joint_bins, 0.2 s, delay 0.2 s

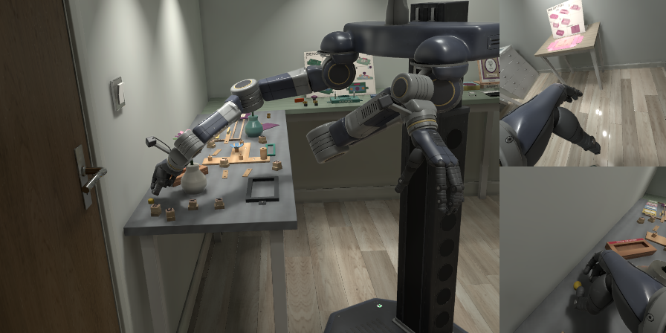R joints 30 76 -102 53 -142 78 -33, 676 -370 35, 50 -8 -86, -15 -99 0, 15, tips 17 25 107, 17 68 108, 6 44 74, -10 40 66, -21 39 60. L joints -39 63 70 143 -73 -89 7, 283 384 188, 30 -2 -96, 9 -99 4, 96, tips 15 12 123, 21 -106 124, 4 -106 125, -13 -107 122, -28 -104 102. Torso joints 524. Base. Camera 964 1104 589, -37 -87 -32, -91 41 -6

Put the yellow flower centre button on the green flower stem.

124 124 127 119 127 122 129 41 128 128 128 128 128 128 128 128 128 128 128 128 128 128 128 128 128 128 128 128 128 128 255 128 128 128 128 128 128 128 128 128 128 128 128 128 128 128 128 128 128 128
